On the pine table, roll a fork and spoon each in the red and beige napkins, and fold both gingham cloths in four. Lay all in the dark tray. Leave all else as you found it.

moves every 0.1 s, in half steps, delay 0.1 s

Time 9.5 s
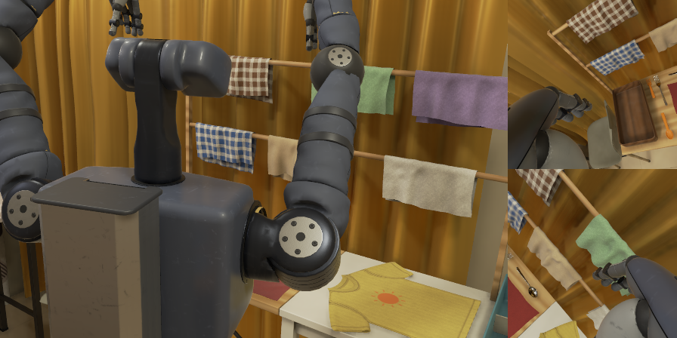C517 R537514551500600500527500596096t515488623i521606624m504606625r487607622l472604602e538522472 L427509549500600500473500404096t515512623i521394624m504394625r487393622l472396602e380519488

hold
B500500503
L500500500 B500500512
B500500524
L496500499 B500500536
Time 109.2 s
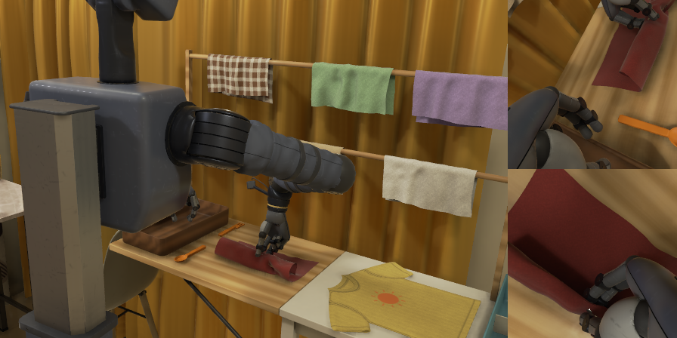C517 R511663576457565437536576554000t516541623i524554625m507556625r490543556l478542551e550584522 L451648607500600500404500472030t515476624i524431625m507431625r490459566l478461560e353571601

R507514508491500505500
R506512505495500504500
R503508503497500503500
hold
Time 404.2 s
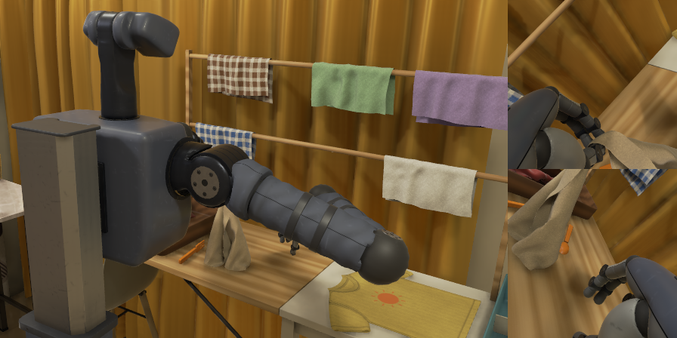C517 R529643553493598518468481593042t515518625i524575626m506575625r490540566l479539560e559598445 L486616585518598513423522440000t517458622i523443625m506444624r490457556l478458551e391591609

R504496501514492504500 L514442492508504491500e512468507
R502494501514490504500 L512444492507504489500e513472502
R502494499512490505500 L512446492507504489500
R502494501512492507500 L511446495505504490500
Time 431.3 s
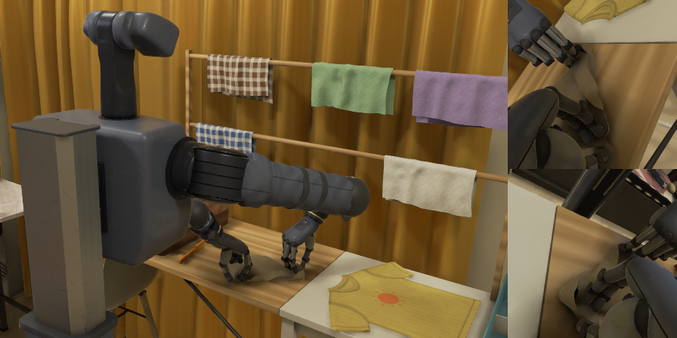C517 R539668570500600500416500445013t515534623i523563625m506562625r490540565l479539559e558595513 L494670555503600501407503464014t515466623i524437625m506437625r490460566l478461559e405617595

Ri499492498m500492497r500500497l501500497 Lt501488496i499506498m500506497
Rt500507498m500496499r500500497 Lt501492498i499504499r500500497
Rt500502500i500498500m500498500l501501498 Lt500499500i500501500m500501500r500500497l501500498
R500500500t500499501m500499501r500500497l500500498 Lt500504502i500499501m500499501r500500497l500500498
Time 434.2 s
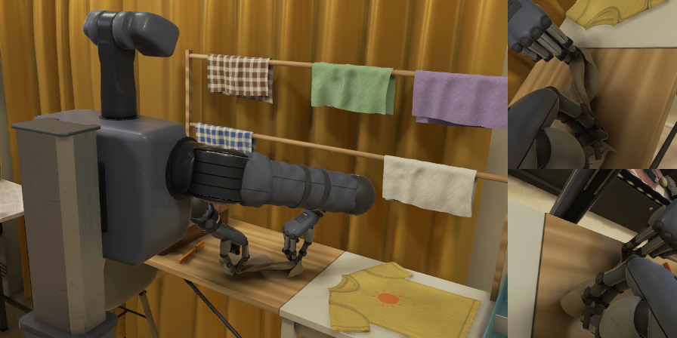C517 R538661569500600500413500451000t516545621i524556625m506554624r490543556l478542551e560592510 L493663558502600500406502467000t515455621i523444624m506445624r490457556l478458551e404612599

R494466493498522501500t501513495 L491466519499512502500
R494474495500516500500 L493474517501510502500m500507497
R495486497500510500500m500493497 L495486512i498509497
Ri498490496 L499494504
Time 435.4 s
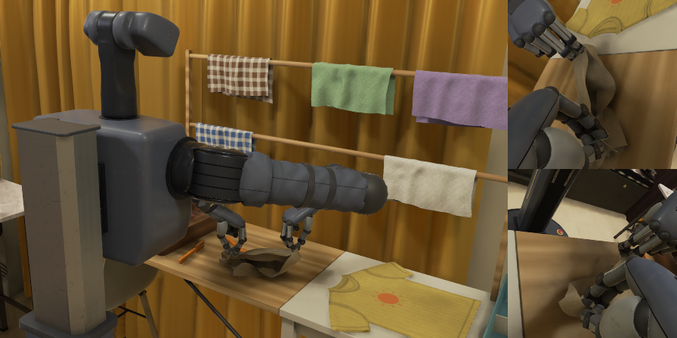C517 R536651567500600500404500473000t517545622i524556625m506553624r490543556l478542551e564588502 L490653564500600500402499479000t515455622i523444625m506445624r490457556l478458551e399603604

R488454483500530500500 L485454526500522500500i499509497
R488450481500534500500 L483450526500524500500e468448518
R488450481500532500500 L487450525500522500500e473450514
R488454483501530502500 L488452522500520500500e474452512
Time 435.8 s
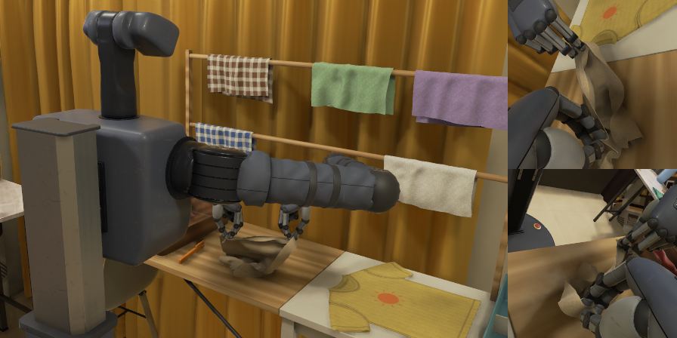C517 R533640563500600500400500496000t517545622i524556625m506553624r490543556l478542551e567584493 L487643570500600500400500496000t516455622i524444625m506445624r490457556l478458551e393593608

R491456484501528502500 L491454519500520500500i498509496
R491456484500528500500 L492456515500518500500
R489458485500526500500 L491456513498516501500
R489458485500526500500 L493454512498516501500
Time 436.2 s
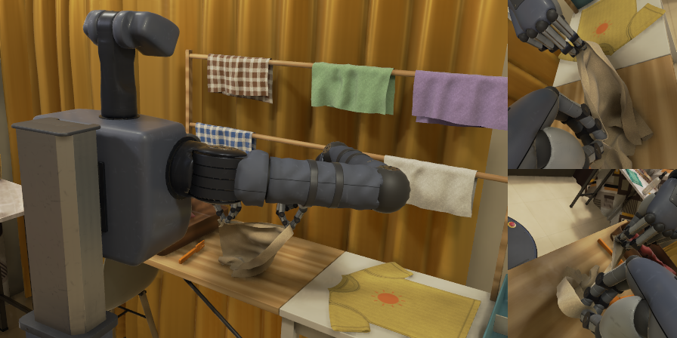C517 R531630560500600500402500518000t517545622i524557625m506554625r490543556l478542551e569580483 L485633573500600500401500510000t516455622i524444625m506445624r490457556l478458551e388584610

R488458483500526500500 L493454512500516500500
R488458483500526500500 L495456510500516500500
R491458484500524500500 L496456507500516500500
R491458484500522500500 L495456506501514502500
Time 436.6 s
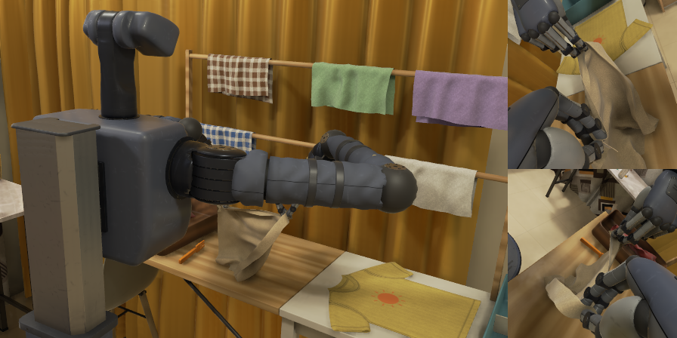C517 R528621556500600500407500537000t517545622i524557625m506554625r490543556l478542551e570576475 L484622576501600500403501523000t516455622i524444625m506445624r490457556l478458551e386579610

R491458484498520501500 L495454506501512502500
R491458484498520501500 L494454502500512500500
R490454482500522500500e498492486 L494452500500512500500e500472500
R490454482500520500500 L494450500500510500500
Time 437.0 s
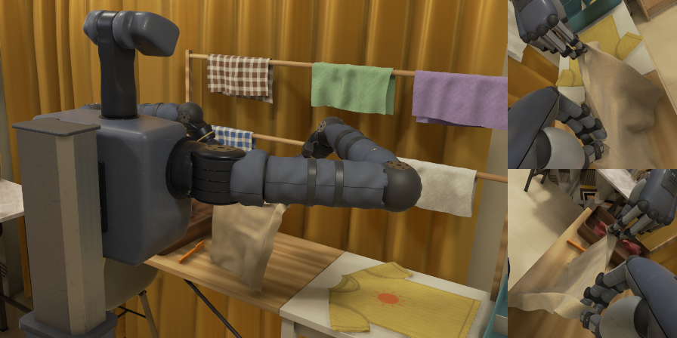C517 R525611553500600500414500551000t517545622i524557625m506555625r490543556l478542551e569574469 L483612576500600500405500533000t516455622i524444625m506445624r490457556l478458551e386574611

R490456482500518500500m499491495e497478476 L496452499501508502500e502486499
R493462483499516498500 L496460499501508502500e506480498
R495472489499512498500e498490486 L498472499501506502500
R498482492500508500500e497488490 L498482501500504500500
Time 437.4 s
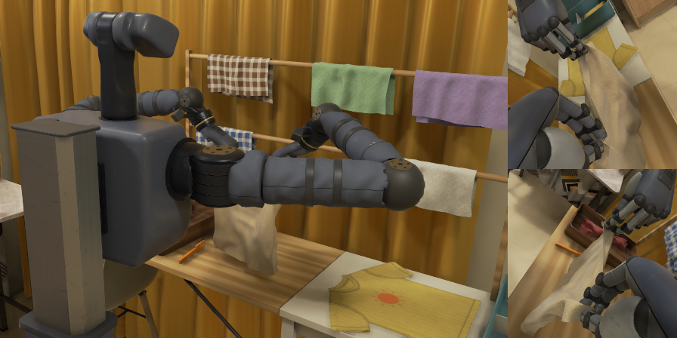C517 R523603549500600500421500562000t516545622i524557625m505555625r490543556l478542551e569571464 L482603576500600500408500539000t516455622i524444625m506444624r490457556l478458551e386569610

R501490498 L499490502500502500500
hold
R502502499498500499500 L498502501
hold
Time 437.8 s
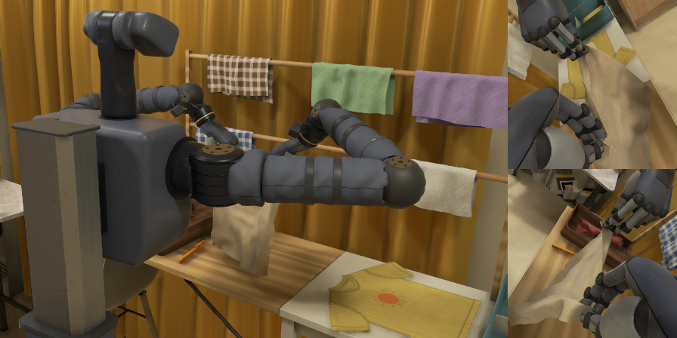C517 R522600548499600501423499564000t516545622i524557625m505555625r490543556l478542551e568570462 L482600576501600500409501541000t516455622i524444625m506445624r490457556l478458551e386567610

hold
hold
hold
hold
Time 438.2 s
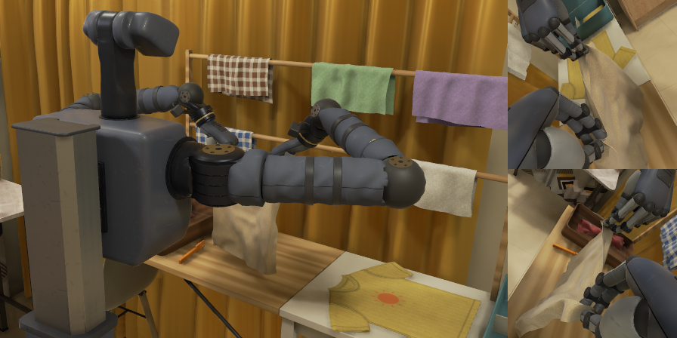C517 R522600548500600500423500564000t516545622i524557625m505555625r490543556l478542551e568570462 L482600576501600500409501541000t516455622i524444625m506445624r490457556l478458551e386567610

R504508501 L499510502
R504518501 L499518502501498502500
R504526499 L498528501
R504530501 L498532501500496500500
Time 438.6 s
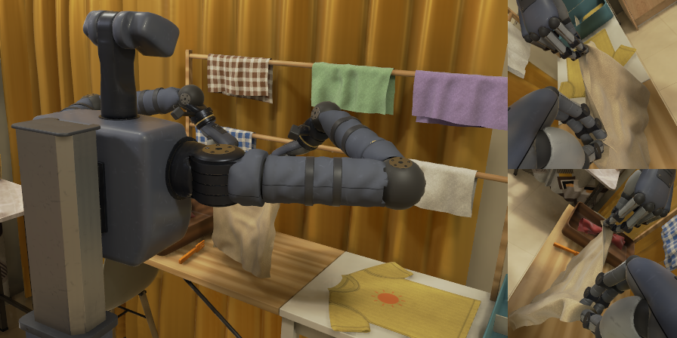C517 R522603548500600500423500564000t516545622i524557625m505555625r490543556l478542551e568570462 L482603576500600500408500540000t516455622i524444625m506444624r490457556l478458551e386568610

R506532505 L502532506
R509532510 L505532511501496502500
R516532518 L510534520501494502500
R520532523500502500500 L514534527500494500500
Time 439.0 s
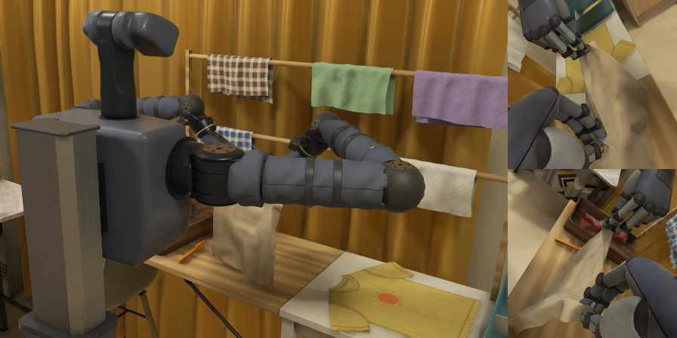C517 R523609550500600500423500564000t516545622i524557625m505555625r490543556l478542551e568572462 L483609577500600500407500538000t516455622i524444625m506444624r490457556l478458551e386571611

R523534528 L518534532500494500500
R524534532 L521534533501494502500
R525534534499502498500 L521536533502494501500
R524536532 L521536533502494499500
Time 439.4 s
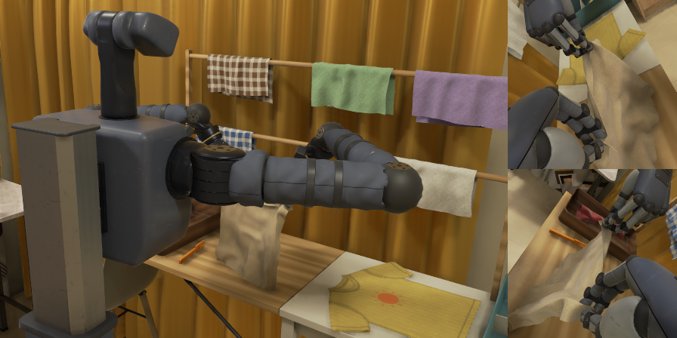C517 R528616556499600500424499565000t516545622i524557625m505555625r490543556l478542551e569573466 L488616584500600499406500534000t516455622i524444625m506444624r490457556l478458551e388575611

R524536530 L520536532502494499500
R523536528 L518538532502494499500
R523536528 L518538532504494499500
R524538530499502498500 L518538532504492501500
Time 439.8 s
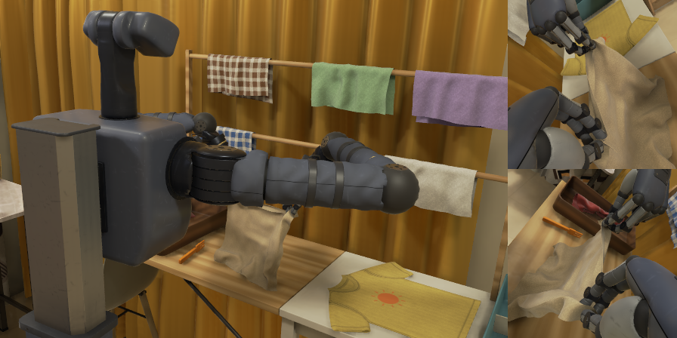C517 R532624563499600500424499565000t516545622i524557625m505555625r490543556l478542551e569576472 L492624591501600500405501531000t516455622i524444625m506444625r490457556l478458551e391579610

R524538530 L518538532504492501500
R524540530e500506527 L520540532506494498500
R524540530 L520540532506494498500
R524538530501502498500 L518540532504492499500
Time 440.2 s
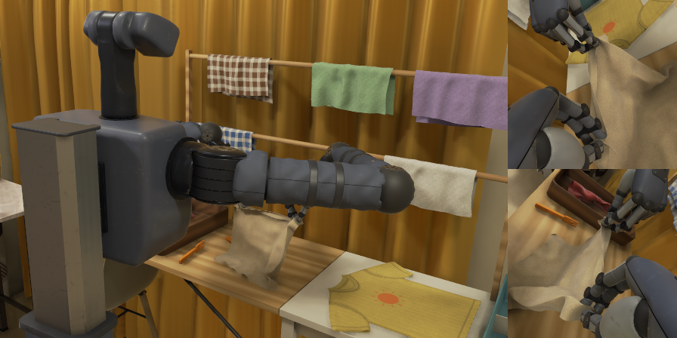C517 R537632570499600500425500566000t516545622i524557625m505555625r490543556l478542551e569578478 L497632597501600503404500527000t516455622i524444625m506444625r490457556l478458551e394583610

R524540530 L518540532504492499500
R524540530 L518540532504492501500
R524540530500502500500 L518540532504492499500e515512495
R524540530 L518542532503492497500
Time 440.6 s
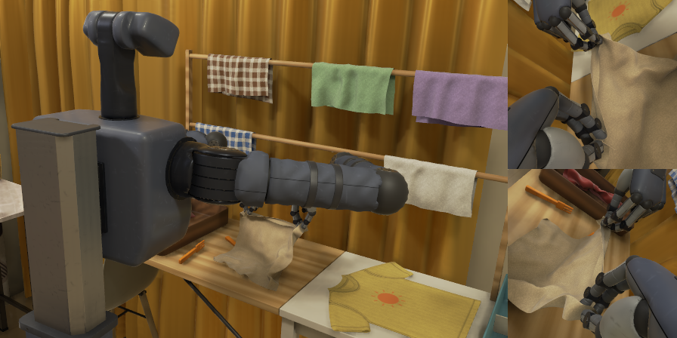C517 R541640577499600500426499567000t516545622i524557625m505555625r490543556l478542551e569581485 L501640604502600505402501521000t516455622i524444625m506444625r490457556l478458551e398587609

R524540530499502498500 L518540532503492497500
R523540528499504498500 L518540532503492497500
R523540528 L518540532503492497500
R523540528499502498500 L517540530503492497500
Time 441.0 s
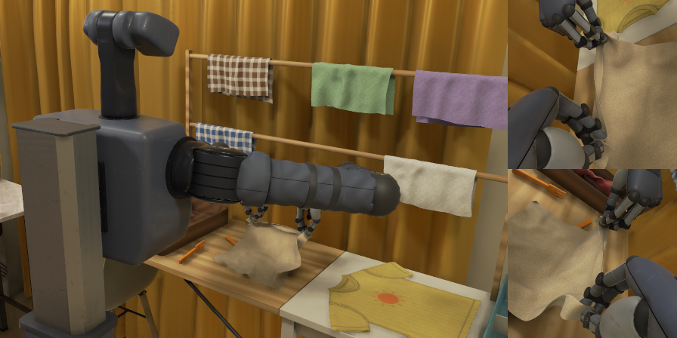C517 R546648584499600500427499569000t516545622i524557625m505555625r490543556l478542551e567585491 L506648611504600507401503516000t516455622i524444625m506444625r490457556l478458551e402591607

R524540530499502498500 L516542531502492499500
R526542532501502498500 L518544532502492499500
R527546534501502498500 L519546534503490497500
R527546536499504498500 L519546534503490497500
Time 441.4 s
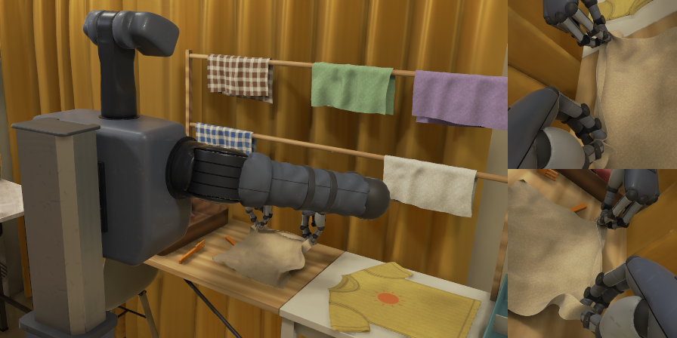C517 R551656591499600500428499570000t516545622i524557625m505555625r490543556l478542551e565590499 L511657618505600508401504511000t516455622i524444625m506444625r490457556l478458551e407596605

R524544532e479516542 L516542531503490497500
R523538527499502498500 L514538527503490497500
R518528520 L510530520
R512520513 L505520515502496499500
